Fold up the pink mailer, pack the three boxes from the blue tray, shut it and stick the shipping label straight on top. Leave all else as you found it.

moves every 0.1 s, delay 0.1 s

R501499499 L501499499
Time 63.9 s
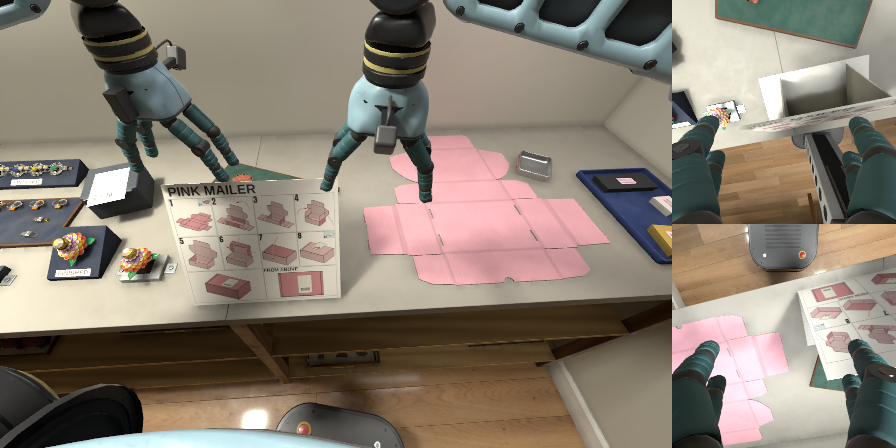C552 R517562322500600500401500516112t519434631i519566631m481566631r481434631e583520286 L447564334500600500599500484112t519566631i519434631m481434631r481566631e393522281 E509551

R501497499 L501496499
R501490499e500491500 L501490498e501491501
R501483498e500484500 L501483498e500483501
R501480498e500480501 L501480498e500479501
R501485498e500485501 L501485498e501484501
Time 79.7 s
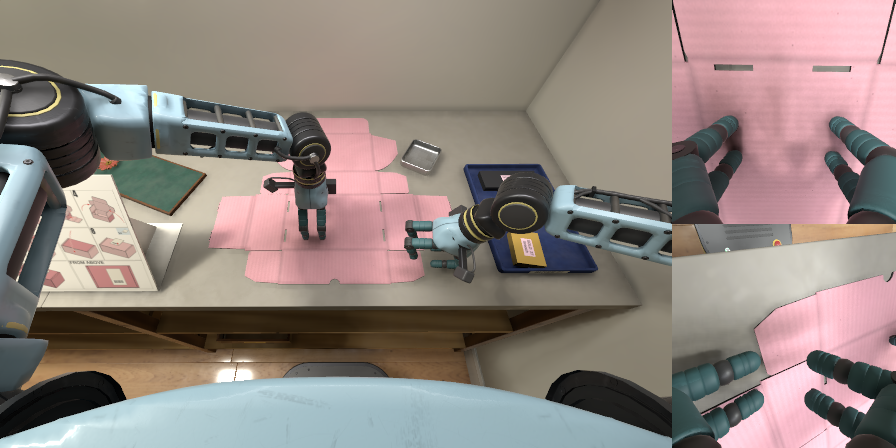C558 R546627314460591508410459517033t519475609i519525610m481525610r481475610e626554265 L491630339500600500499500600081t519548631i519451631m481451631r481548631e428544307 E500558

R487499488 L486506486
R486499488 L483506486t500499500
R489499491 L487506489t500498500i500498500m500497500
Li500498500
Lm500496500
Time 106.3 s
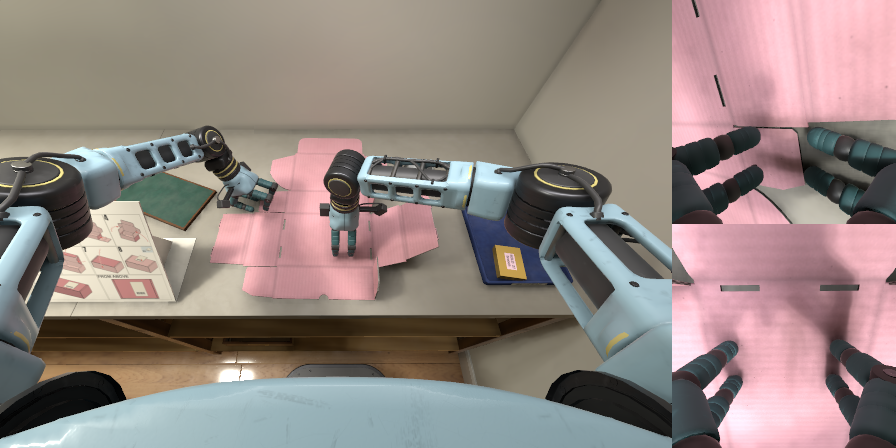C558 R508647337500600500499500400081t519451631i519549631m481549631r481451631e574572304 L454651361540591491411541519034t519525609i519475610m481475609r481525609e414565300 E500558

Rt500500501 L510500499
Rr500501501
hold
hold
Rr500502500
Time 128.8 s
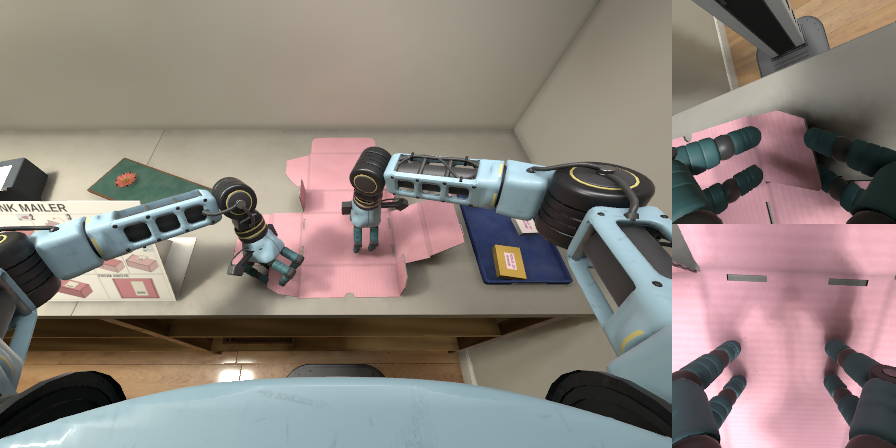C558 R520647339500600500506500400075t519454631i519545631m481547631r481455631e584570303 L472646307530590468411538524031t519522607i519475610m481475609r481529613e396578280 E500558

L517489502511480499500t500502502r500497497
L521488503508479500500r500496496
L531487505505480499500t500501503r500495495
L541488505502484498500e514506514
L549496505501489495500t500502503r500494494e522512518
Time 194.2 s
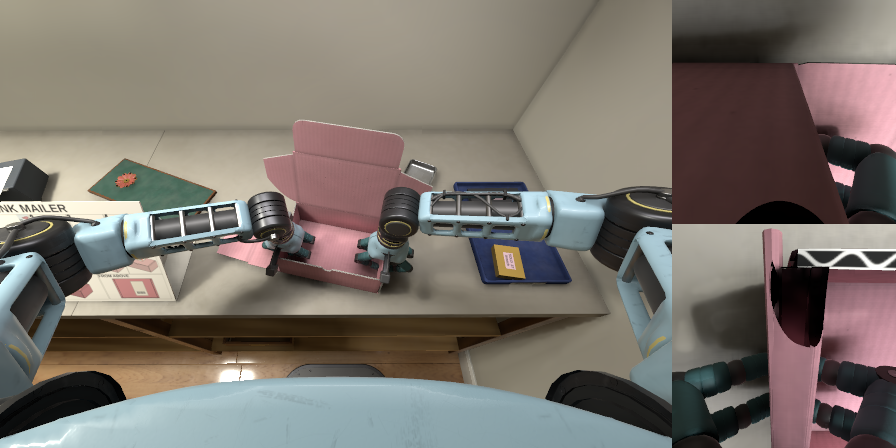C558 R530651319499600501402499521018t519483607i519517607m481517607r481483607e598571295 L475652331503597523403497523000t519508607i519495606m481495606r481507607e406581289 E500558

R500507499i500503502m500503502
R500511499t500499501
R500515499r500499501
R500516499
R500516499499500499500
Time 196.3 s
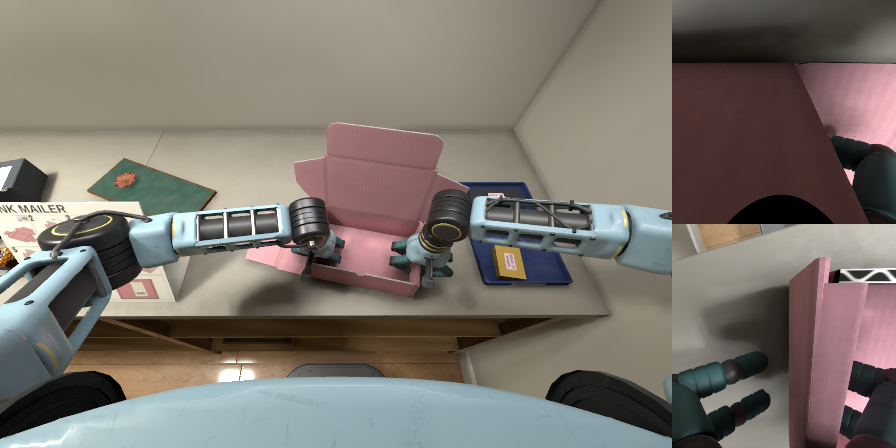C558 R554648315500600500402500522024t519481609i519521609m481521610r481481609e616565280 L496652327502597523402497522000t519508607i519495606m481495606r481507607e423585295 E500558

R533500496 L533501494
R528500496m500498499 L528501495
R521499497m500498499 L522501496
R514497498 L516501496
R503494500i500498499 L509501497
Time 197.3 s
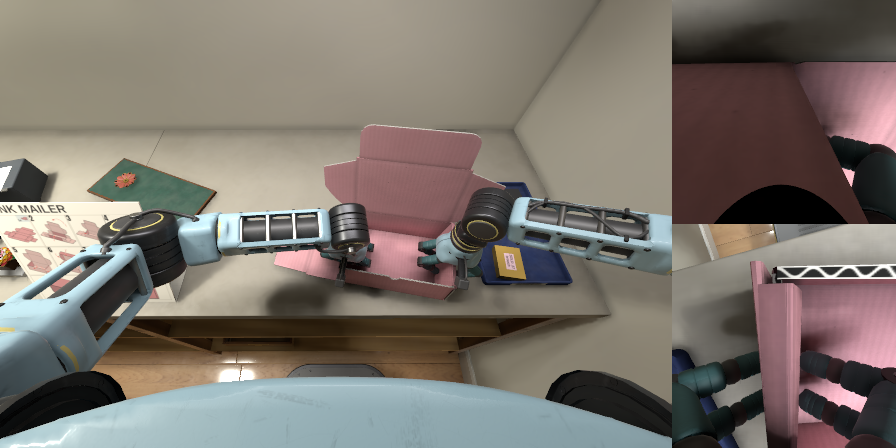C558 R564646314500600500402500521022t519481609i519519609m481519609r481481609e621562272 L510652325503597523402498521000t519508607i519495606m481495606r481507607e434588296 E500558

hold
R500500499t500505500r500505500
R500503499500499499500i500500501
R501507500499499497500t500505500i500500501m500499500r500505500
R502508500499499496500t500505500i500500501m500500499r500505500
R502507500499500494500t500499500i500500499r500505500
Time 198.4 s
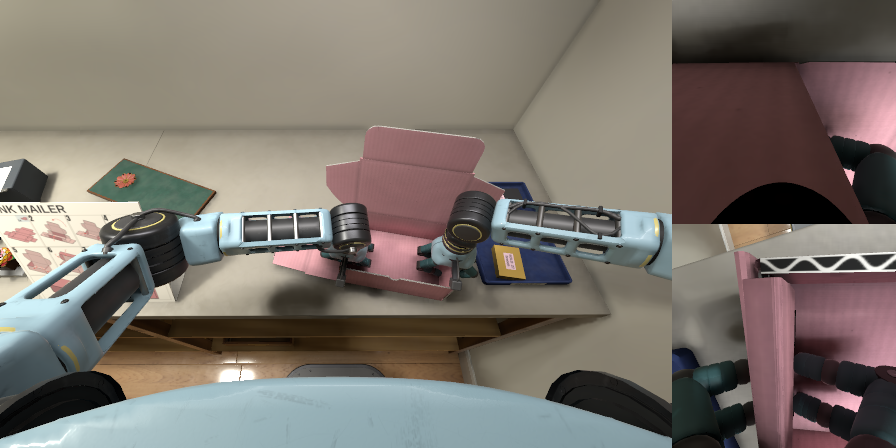C558 R566650314513599498403513520003t519492605i519511604m481511605r481492606e617564278 L510652325502597523402497521000t519508607i519495606m481495606r481507607e434588297 E500558

R499500499t500507496i500489493m500489493r500512490
R499500499
hold
Rm500489492
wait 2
R498505499
R498510499
R498511500
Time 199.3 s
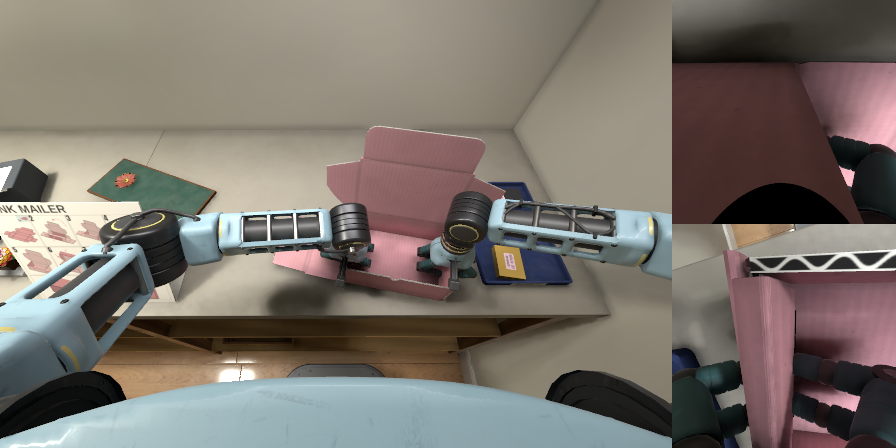C558 R566651314513599497403513520003t519492606i519511605m481511605r481492606e617564278 L510652325502597523402497521000t519508607i519495606m481495607r481507607e435588297 E500558

R498513500
R498515500
R499516499
R499516499
R499516499
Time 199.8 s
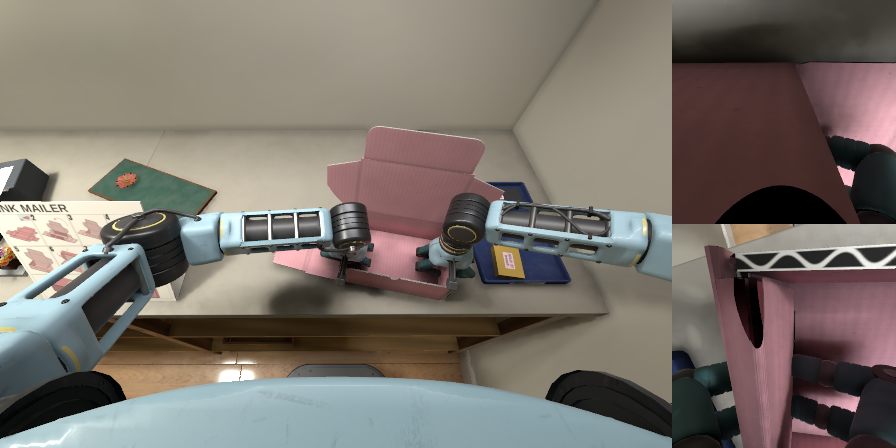C558 R566651316513599498403513520003t519492605i519510603m481510603r481492604e617565280 L510652326502597523402497521000t519508607i519495606m481495607r481507607e435588298 E500558

hold
hold
R499516499t500505498i500494498m500494498r500509495
R499517499t500503499i500496499m500496499r500507497
Rt500502500i500498501m500498501r500505499
Ri500499502m500500502r500504500
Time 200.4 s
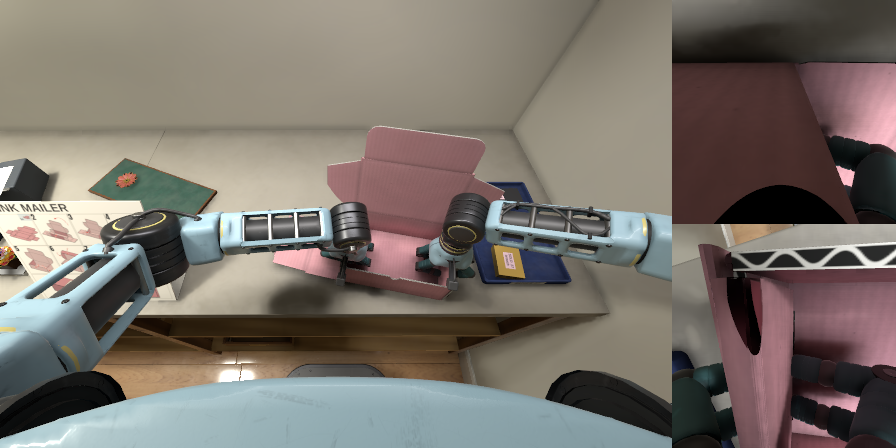C558 R566652316513599498403513520003t519491605i519510603m481510603r481491604e617565280 L510652326502597523402497521000t519508607i519495606m481495607r481507607e435588298 E500558

Rt500502501i500500503r500504501
Rt500501501i500501503m500501503r500503501
hold
Ri500501501m500501501
hold
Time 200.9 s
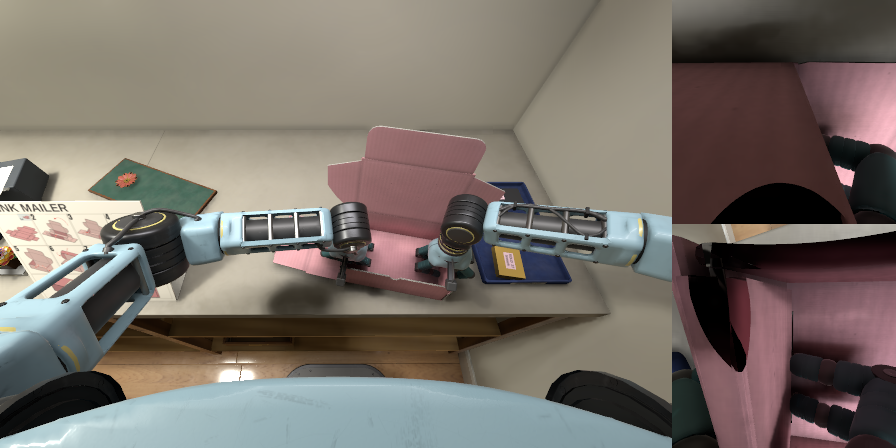C558 R566652315514599498403514520006t519489607i519511605m481512605r481489605e617566280 L510652326502597523402497521000t519508607i519495606m481495607r481507607e435588298 E500558

R500512499t500501500m500501500r500503500
R500508499m500500501r500501500
R500504499t500499500i500501500m500501500r500499500
R500500499500500503500t500497500i500503500m500503500r500497500
R500495499t500495500i500505500m500505500r500496500
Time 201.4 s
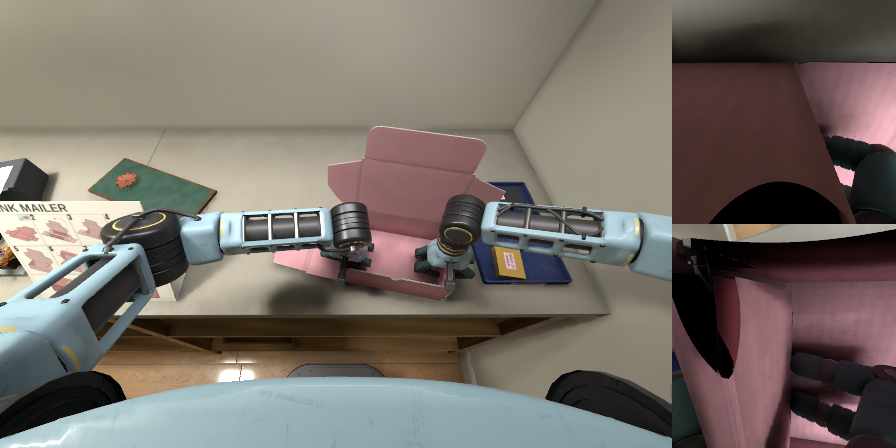C558 R566652315515599498403515520009t519488607i519512606m481513606r481487606e617566280 L510652326502597523402497521000t519508607i519495606m481495607r481507607e435588297 E500558

R500487498501500506500t500485504i500513506m500513506r500485505
R499479498501500508500t500474516i500526522m500526522r500471520
R497475498502500510500t500468522i500537524m500537524r500465523
R496475498502500509500t500474517i500529517m500529517r500475517 Li500513487
R497483499501500506500r500487507
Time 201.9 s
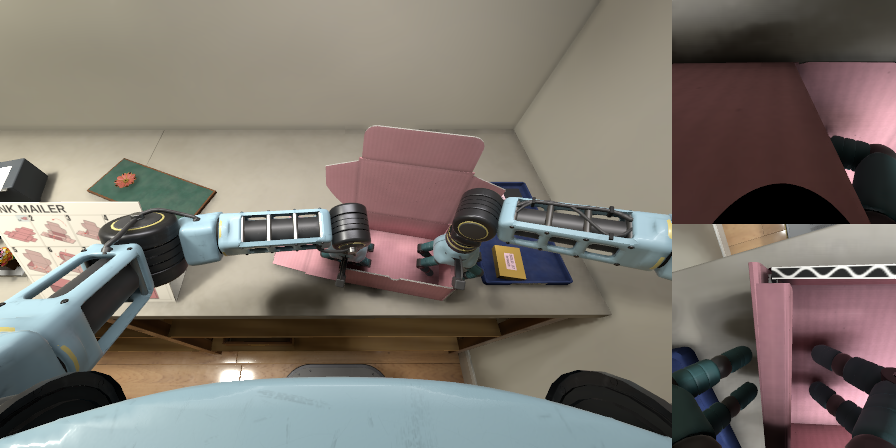C558 R565645314504600500402504520071t519455627i519543628m481543628r481457627e621562273 L510652325502597523402497521000t519508607i519495606m481495607r481507607e434588296 E500558

R498492499t500494502i500507501r500493502
R498498499500500501500i500503501
Rm500501500
hold
hold
hold
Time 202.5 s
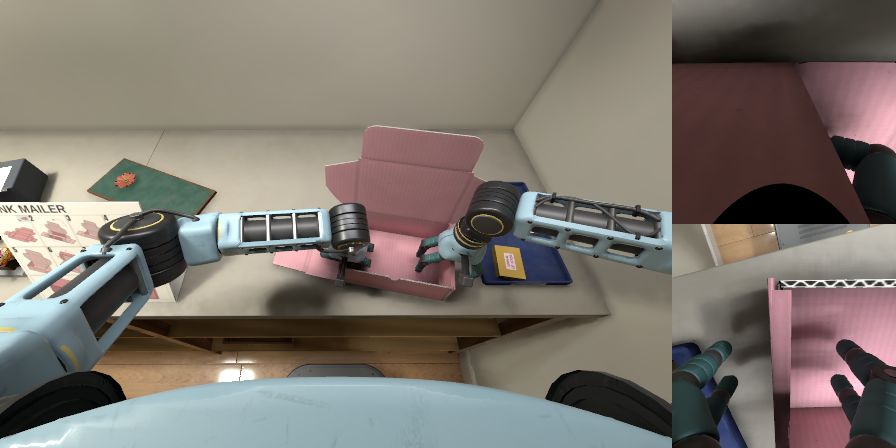C558 R564642314500600500402500520093t519446631i519555631m481554631r481446631e622561271 L510652325503597523402497521000t519508607i519495606m481495607r481507607e434588296 E500558

R500500499
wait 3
L499501499t500495496i500507494m500508494r500492494
L498500499t500500501i500500501m500500501r500501500
Lt500502500i500498500m500498500r500502500
R499500499 L497498498t500504500i500496500m500496500r500504500
Re500496502 L496490498t500510500i500488500m500488500r500510500
R499500499 L495480498500500499500t500515501i500482502m500481501r500517501
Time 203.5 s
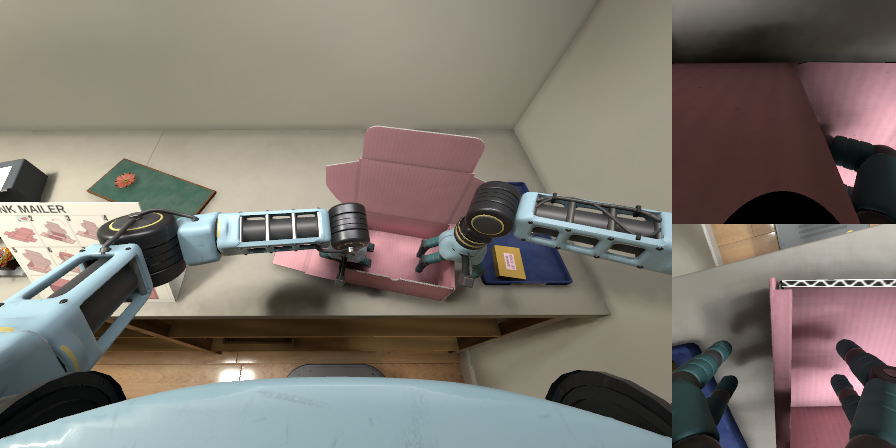C559 R564642314500600500402500520093t519446631i519555631m481554631r481446631e622560271 L509651325503597523402497522004t519512608i519492607m481491607r481511608e433587296 E500558

L495473498494500500500t500513501m500485502r500513501
R498499499 L496470499488500500500t500506501r500507501
R494497501499500497500 L494465502484500498500m500497501
R490494502499500494500 L491463505483500495500
R488494503499500493500 L479470511486500491500
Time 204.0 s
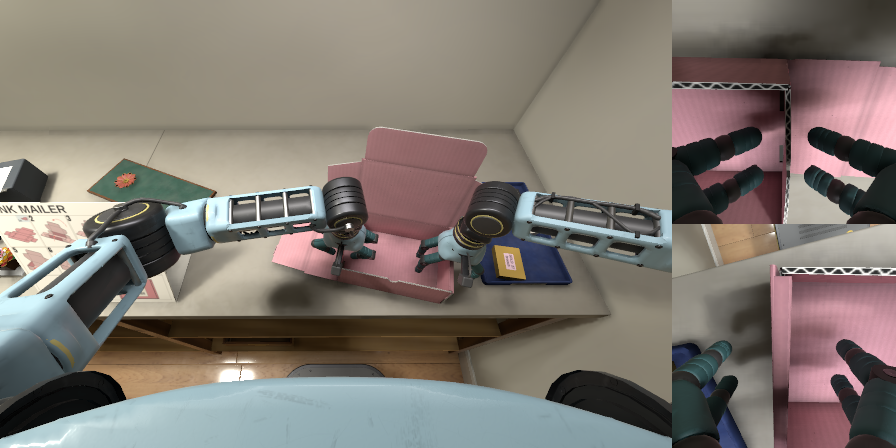C558 R563641314503600499402503520093t519446631i519555631m481554631r481446631e620560274 L507636325505600507402504521034t519525609i519475609m481475609r481525609e430582299 E500558

R490495502499500494500 L468482516490500488500
R494497500 L456494521493500486500
L450503523495501485500
R499501499 L448513519496505486500
R500503499 L448521514497510487500
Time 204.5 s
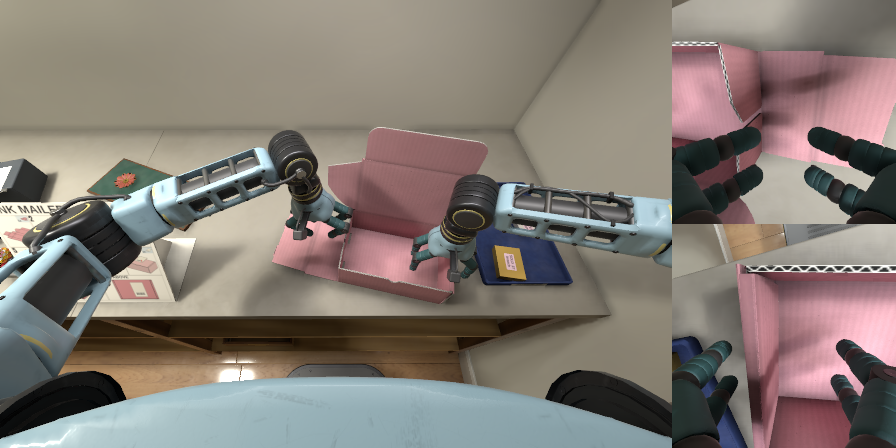C559 R561640315508600498402509520093t519446631i519555631m481554631r481446631e618561278 L492633333524597495405525521034t519525610i519475609m481475609r481525609e413582292 E500558

R500505499 L448525510497514488500
R499505499 L451525508497514489500
L466518505498510492500
R500501499
hold
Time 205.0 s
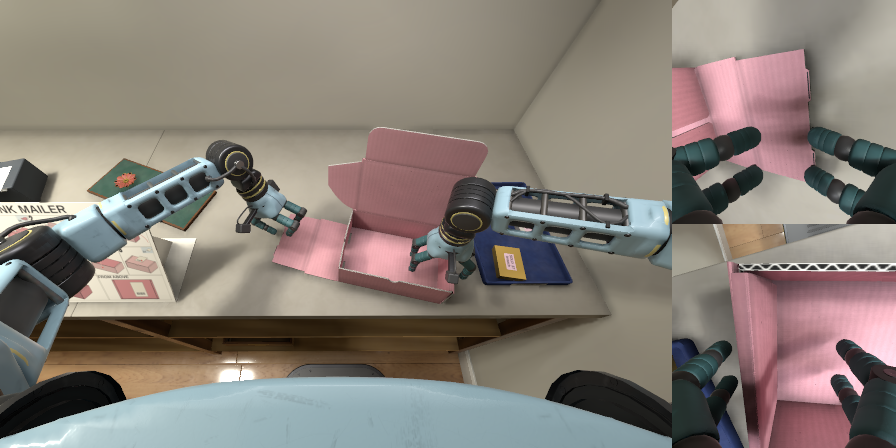C559 R561642315508600498402509520093t519446631i519555631m481554631r481446631e618561278 L472643337539591485416541535034t519525610i519475609m481475609r481525609e405583285 E500558

R501500499
hold
hold
L499500499
R499504497500501500500 L499503500500501501500
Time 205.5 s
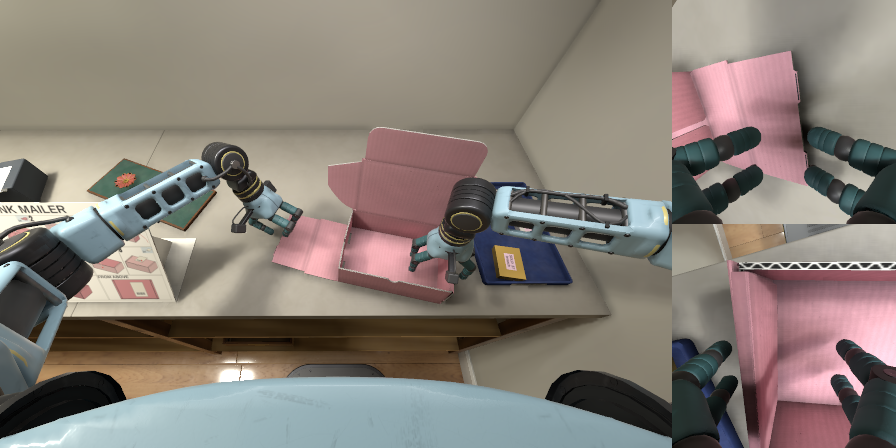C559 R561642315508600498402509520093t519446631i519555631m481554631r481446631e618561278 L472643337538591485416541536034t519525610i519475609m481475609r481525609e404583285 E500558

R498513495500502500500 L499508501499502501500
R498519494500503500500 L500511501499502501500
R499520496 L500513501
R500514497 L500515500
R501511498500500499500 L500517499
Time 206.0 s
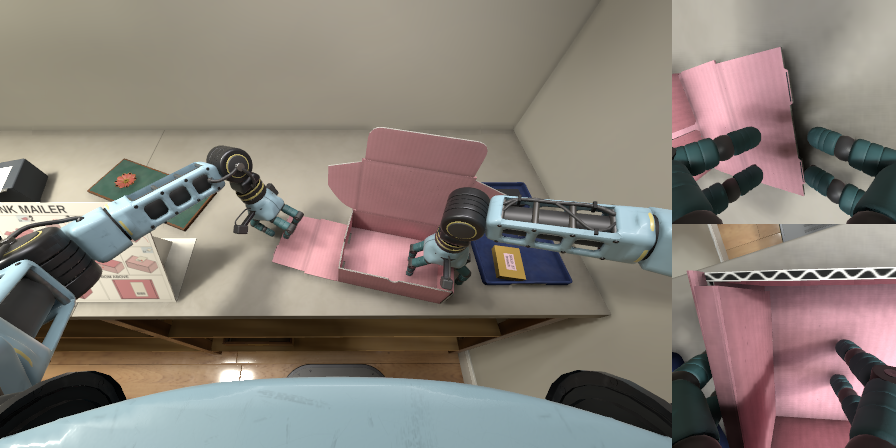C558 R560647314506600499403507523093t519446631i519554631m481554631r481446631e618564279 L472648338537591483417541537034t519525610i519475609m481475609r481525609e407584287 E500558

Rm500501500 L501514500
R500510498 L501508501
L503503500
Rm500502500 L509501498
L511501497
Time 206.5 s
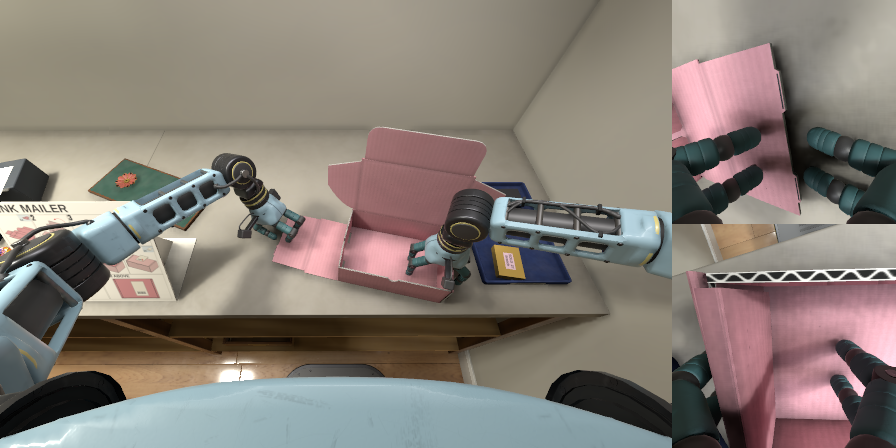C558 R560647314504600499403504523092t519446631i519554631m481553631r481446631e618564278 L474651338537591483416541537033t519524609i519475609m481475609r481524609e409586287 E500558

Rm500502501 Lr500501501
Rm500503501 L504501499500500500500t500501501
hold
hold
hold
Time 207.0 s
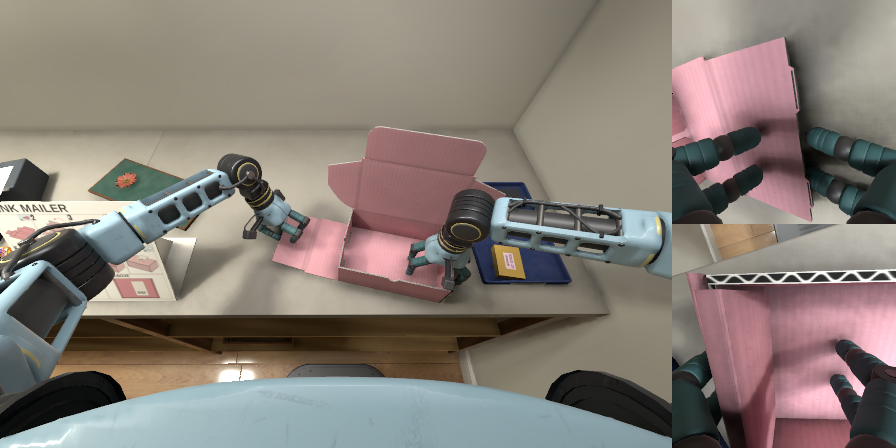C558 R560647315504600500403504523092t519446631i519554631m481553631r481446631e618564278 L475651338537592483416540537033t519524609i519475609m481475609r481524609e409586288 E500558

Ri500501501 L501499499503500497500r500502501
Rm500504500 L501498499507501494500t500502501
L500497498512501491500r500501501
L499496498516501489500
L499496498518500487500r500499500
Rm500504500 L500495499519499487500t500502502
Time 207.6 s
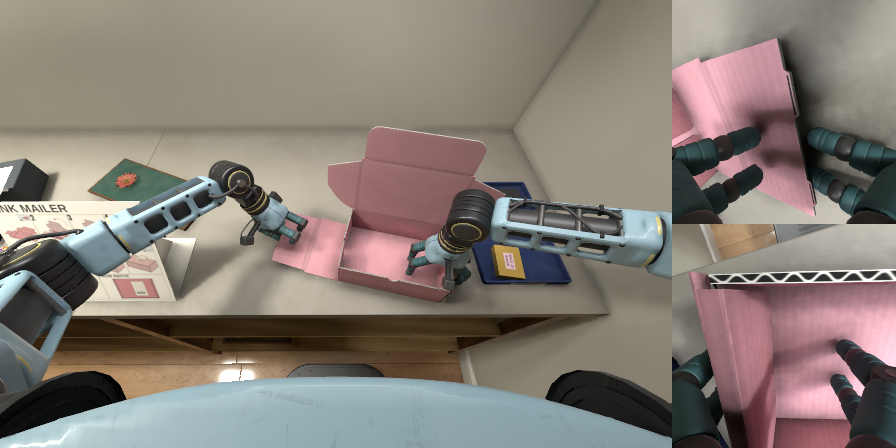C558 R560647314504600500403504523093t519446631i519554631m481554631r481446631e618564278 L475650338548588500422543546034t519525609i519475609m481475609r481526610e401586280 E500558

L501495499519498487500
L502496499518496489500i500500501r500499499
L503497500513490492500
L504499501507483496500i500499501r500498498
Rm500505499 L505500502503479498500t499500500
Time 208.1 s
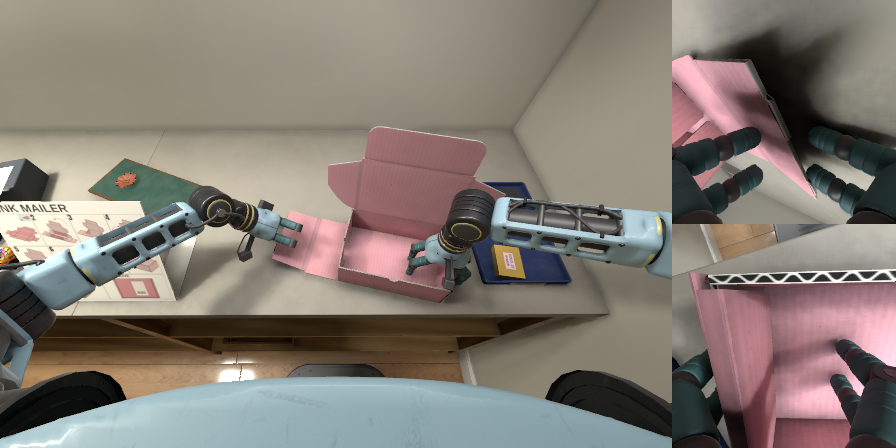C558 R560647315504600500403504523093t519446631i519554631m481554631r481446631e618564278 L477648338557578525422542547035t519526610i519475609m481475609r481526611e395587271 E500558

L505500502501477499500i500500501r500498498
Ri500501500 L505500503501477499500r500498498
L504500503501477500500
L502500504500477501500t500499499e508514495
L500499505498477502500e510513498
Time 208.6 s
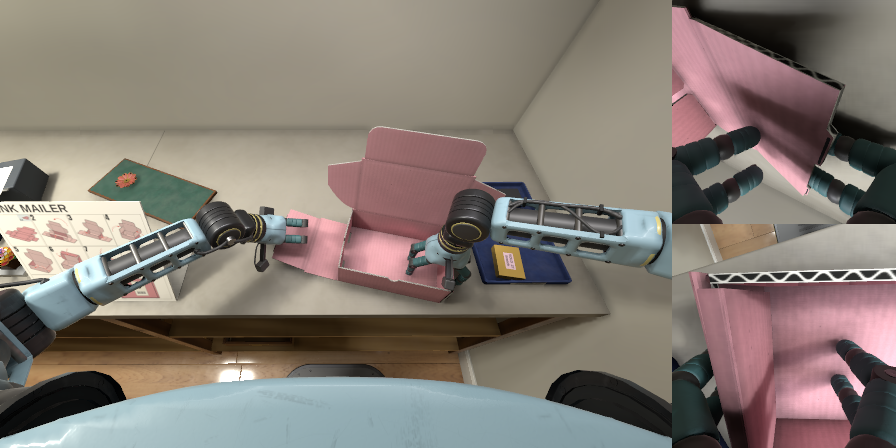C558 R560647314504600500403504523093t519446631i519555631m481554631r481446631e618564278 L478648340547578542412542520035t518526610i519475610m481475609r481525609e396592267 E500558

Ri500501501m500505500 L499499505494482502500
L499498503489488502500t501500500i500500499
L500497502484495502500
L502495501480500501500r500500501
L505491499479506500500
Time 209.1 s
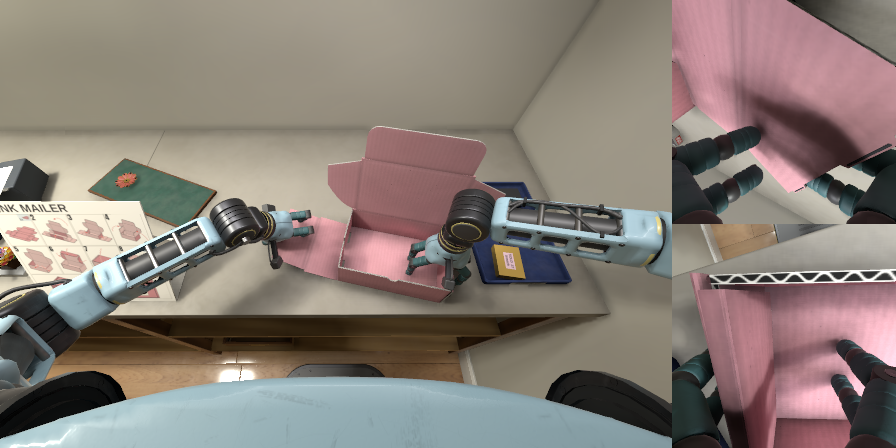C558 R560647315504600500403504523093t519446631i519555631m481554631r481446631e618564278 L478647341535585539408540495034t519525609i519475609m481475609r481524608e401594272 E500558

L507486498481510500500
L509482496483514500500
Rm500506499 L511479495485517501500
L515475492488519502500
L519470489491520502500
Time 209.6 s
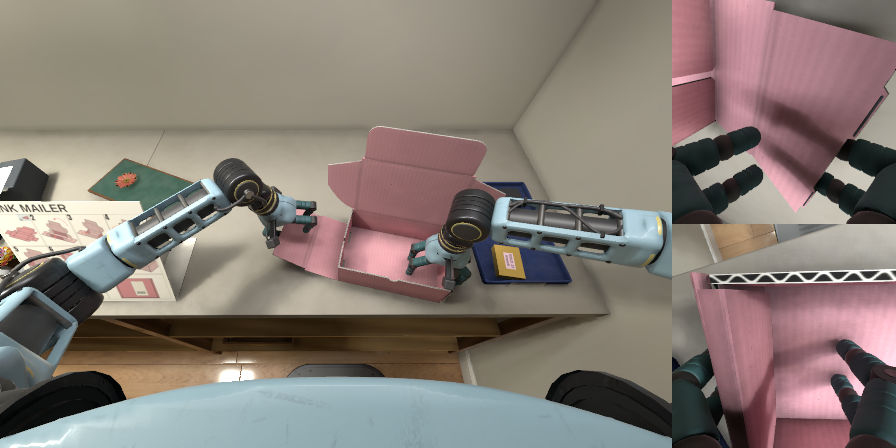C558 R560647314504600500403504523093t519446631i519555631m481554631r481446631e618563278 L482640339538592507408538501034t519525610i519475609m481475609r481525609e407590282 E500558

Ri500500501 L525466487494519502500r500501500
L531463485497516501500
L537464484498510499500
L542468483t500499499
L546475483499501498500
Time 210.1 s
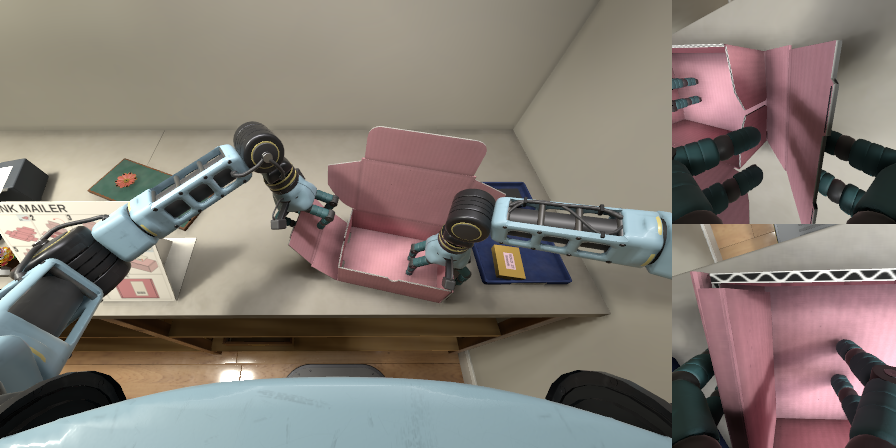C558 R560647314504600499403504523093t519446631i519555631m481554631r481446631e618563278 L497623331537593491410538521034t519525610i519475609m481475609r481525610e417587292 E500558

L549483484500500500500
L548492485501500505500
L544501488503500512500r500499500
L537508491504500517500
L529511493505500519500t499500500
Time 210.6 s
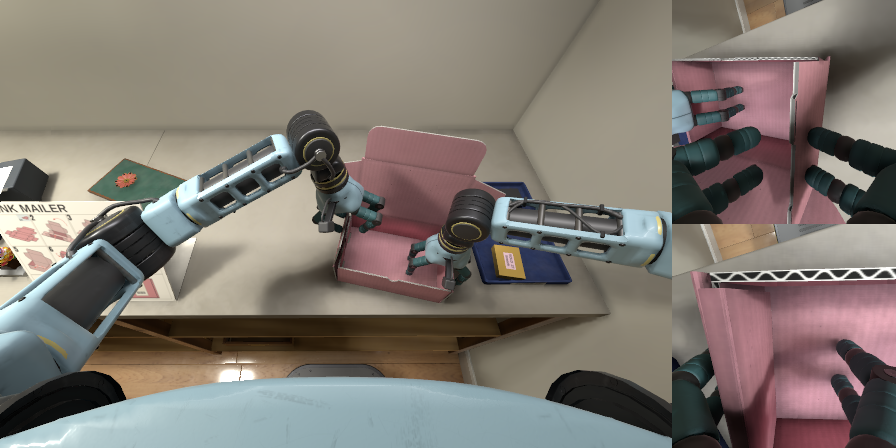C558 R560647314504600499403504523093t519446631i519555631m481554631r481446631e618563278 L516620325528596493407529522034t519525609i519475609m481475609r481525610e436584299 E500558

Ri500499500 L517508496504500514500
L507504498
hold
Lt501500500
Ri500499501m500506499 Lr500498499
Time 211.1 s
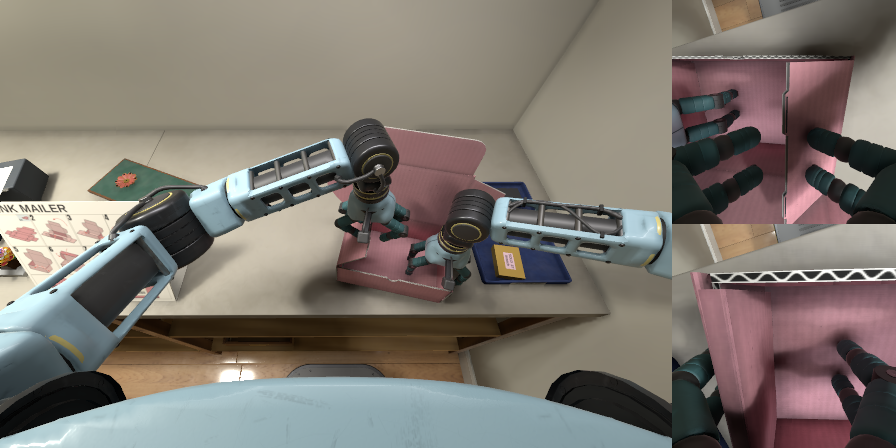C558 R560647314504600500403504523093t519446631i519555631m481554631r481446631e618564278 L522622324513599497403513523034t518525609i519475609m481475609r481526610e444582301 E500558

Ri500499501 L499501500
L497500500500500498500t500504504i500497503m500497503r500501502
L485495503498500493500t500518516i500485514m500485514r500515515
L471490507497500487500t500519516r500518516
L457489510496500484500t500513510r500517513
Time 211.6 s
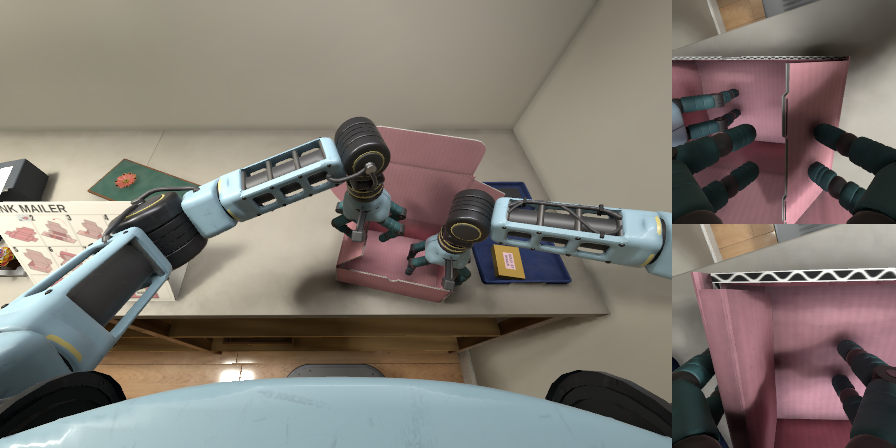C558 R560647314504600500403504523094t519446631i519556631m481555631r481446631e617564278 L518620325520598496405521522059t519540623i519464620m481464620r481536621e437583300 E500558

L449490512496500486500t500502502r500511507
Ri500497501 L447491513t500497498
Ri500498502 L448490513t500496498r500498500
Rm500502500 L448490511500500502500r500494497
Rm500500501 L446492511501500505500r500494496
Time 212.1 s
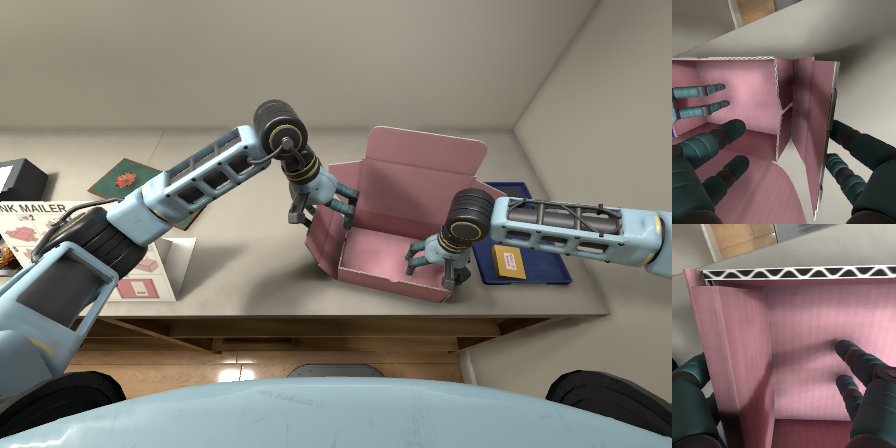C558 R560647314504600499403504523092t519446631i519554631m481559630r481446631e618564278 L496616330532595493408533521064t519540623i519460623m481460623r481544627e417583294 E500558

Rm500498500 L443496511501500506500
Ri500499502m500497500 L441502511501500506500
Rm500496500 L442511511501500505500
R500509498m500496501 L447517510501500504500
Ri500500502 L465514507
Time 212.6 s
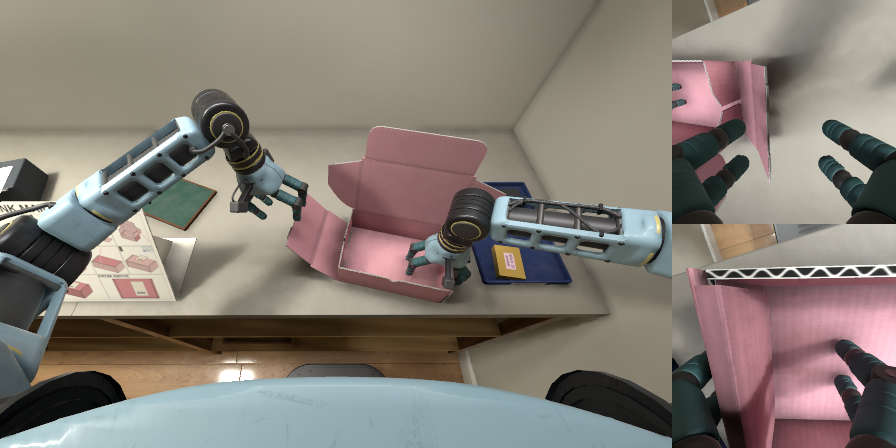C558 R560647314504600499403504523092t519446631i519553631m481556631r481446631e618564278 L469619335524597495406525522064t519540623i519460623m481460623r481540624e403579286 E500558

L484507503
hold
L500500500500500501500
Ri500501501 L500500500
L499502500
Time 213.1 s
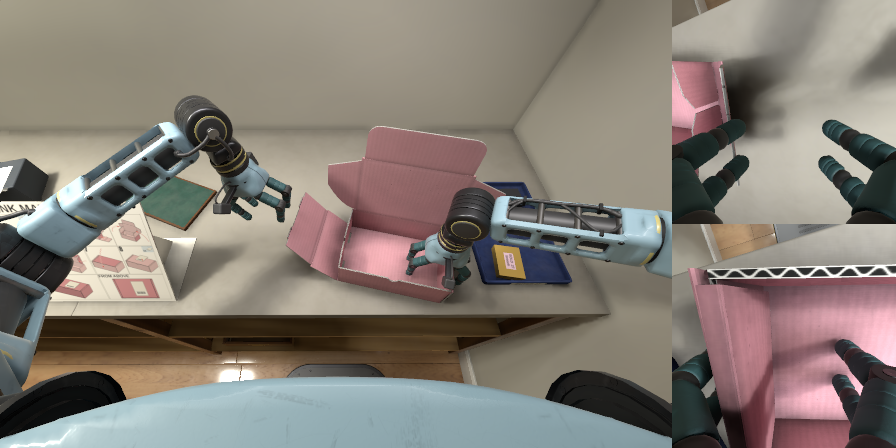C558 R560647314504600499403504523092t519446631i519554632m481555631r481446631e618564278 L466620336523597495405524522064t519540623i519460623m481460623r481540624e401579285 E500558

Ri500501501m500498500 L496509502
L494519503
L498529502499500499500
L505534499499500497500
L518523496499499494500
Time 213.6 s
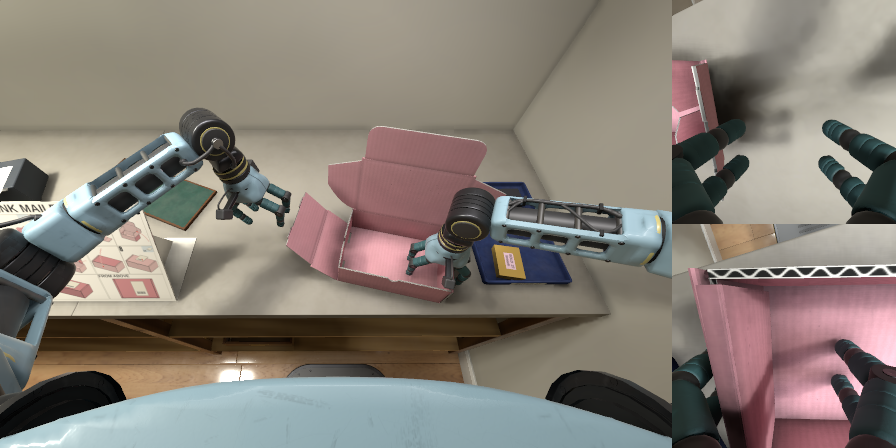C558 R560647314504600499403504523092t519446631i519554632m481554631r481446631e618564278 L466629336525597494406525522064t519540623i519460623m481460623r481540624e401582284 E500558

Ri500502500 L528506493498500490500
L535492492497500486500
L537488491496500484500
L539489491496500483500
L539491491497500484500
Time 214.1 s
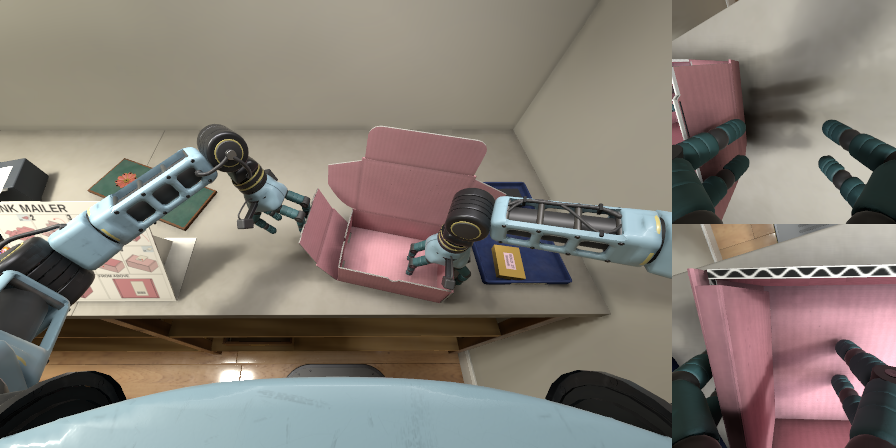C558 R560647314504600499403504523092t519446631i519554631m481554631r481446631e618564278 L483627332546588489414547520064t519540623i519460623m481460623r481540624e405586284 E500558

L540493491498500488500
L541494490498500492500
L542497490
L541501490
Ri500503501 L539506491501500501500
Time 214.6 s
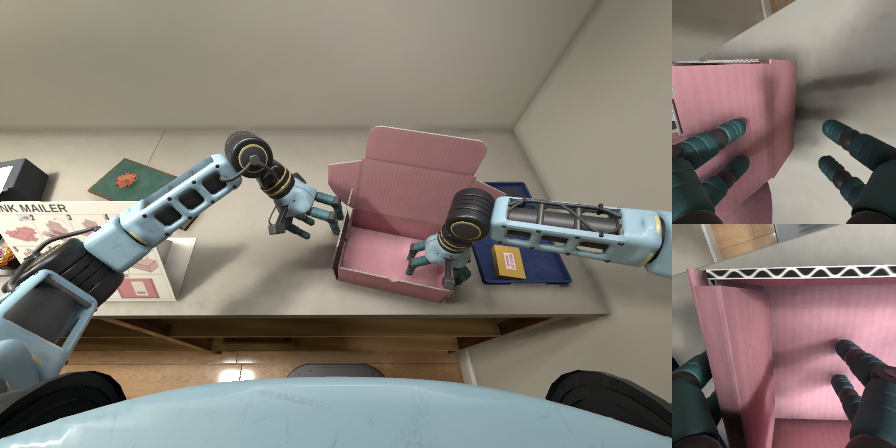C558 R560647314504600499403504523092t519446631i519554631m481554631r481446631e618564278 L502626328554583487419555519064t519540623i519460623m481461623r481540624e413590287 E500558

L535512492501500503500
L528519493502500507500
L521524495503500510500i500499501
L512518497502500509500m500497501
Rm500499501 L505509499m500497501
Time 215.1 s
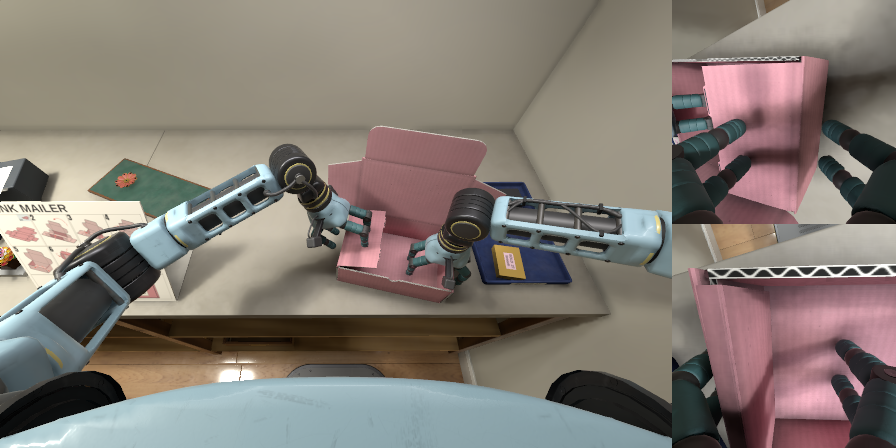C558 R560647314504600499403504523093t519446631i519554631m481555631r481446631e618564278 L512633326545589489414546520064t519540623i519460624m481461623r481540624e423592290 E500558

hold
hold
L499501500
L500502500t500495495i500506493m500506493r500493493
L501506499501500503500t500493493
L502510499502500506500t500494493i500507493m500507493r500494493
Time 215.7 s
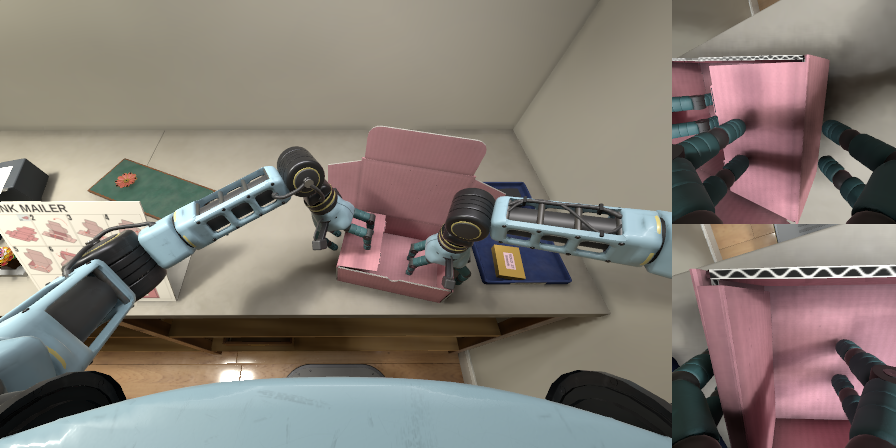C558 R560647315504600499403504523093t519446631i519554631m481555631r481446631e618564278 L512634326544589489413545520059t519537621i519462621m481462621r481537621e424592291 E500558

L502513499502500508500t500494494i500507494m500508494r500494494
L502514499502500509500t500498498i500507495m500507495r500494495
L501514500502500510500i500501499m500501499r500499500
L500513500503500511500t500497500i500504500m500504500r500496500
Ri500502500 L499513500503500511500
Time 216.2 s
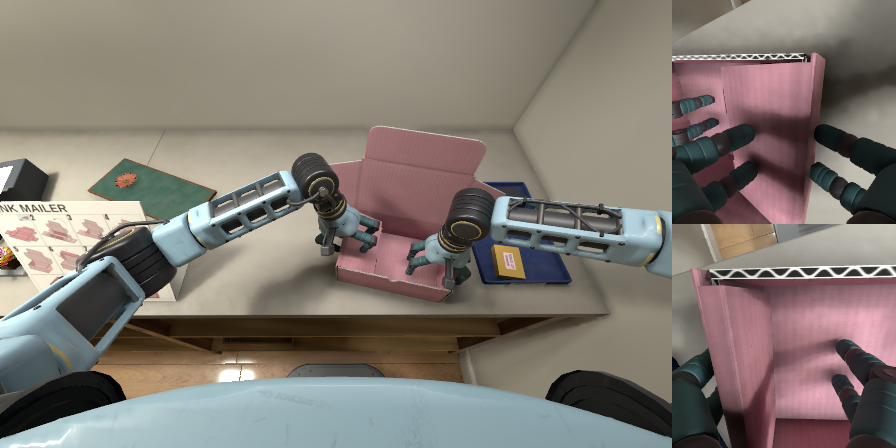C558 R560647315504600499403504523093t519446631i519555631m481555631r481446631e618564278 L513639325531595492408532521045t519531615i519470614m481470614r481530614e430592293 E500558

Rm500498500 L498512500502500510500t500495498i500505499m500505499r500495498
L498512500502500509500t500497498
L498510501502500509500
Ri500503500 L498510501502500508500
Rm500498501 L498510501502500508500r500499500
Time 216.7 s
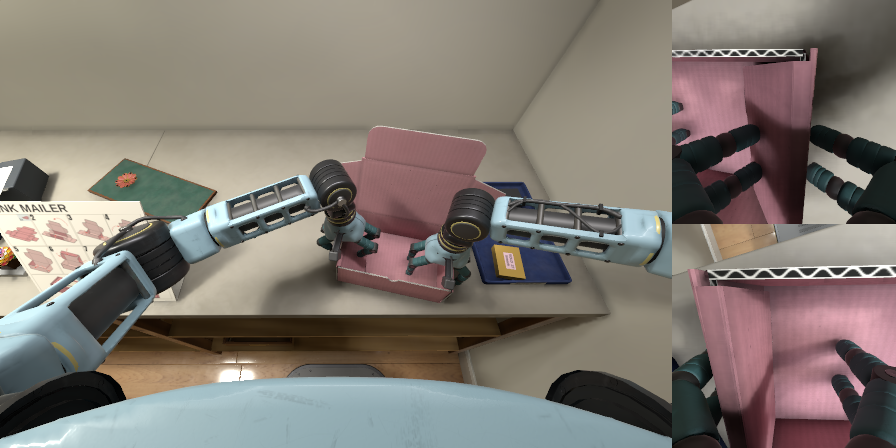C558 R560647315504600499403504523093t519446631i519554631m481555631r481446631e618564278 L512644326516599496404516522035t519526613i519475613m481474613r481526613e434591295 E500558

L496510500502500508500t500499499i500503498m500503498r500497498
L495509501502500509500t500498498
Rm500497501 L494508501502500509500i500503498m500503498r500497498
Ri500502501 L493508501502500509500t500498498i500502498m500502498r500498498
L494506502502500508500t500496497i500505496m500505496r500495496
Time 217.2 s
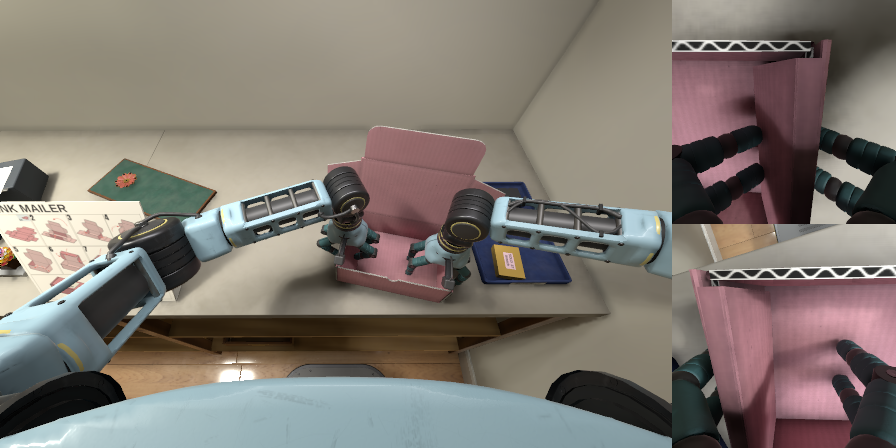C558 R560647314504600499403504523093t519446631i519555631m481555631r481446631e618564278 L510648326503600499403504523031t519524611i519477611m481477611r481523611e439590296 E500558

L495504502502500506500t500494496i500507495m500507495r500493495
L496502502t500494497i500507496m500507496r500493496
Li500507496m500507496
R498500500500500500500i500501501m500495501 L498500500t500497499i500507497r500495498
Lm500507497
